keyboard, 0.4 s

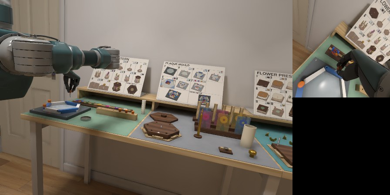R -454 222 1050, 0 100 -1, 27 1 96, 7, tips 14 35 124, 24 55 126, 7 58 125, -10 43 56, -22 42 51. Base. Camera 334, 2 20 98, 99 -10 0

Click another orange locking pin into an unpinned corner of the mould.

> a20 f22 w5 x7
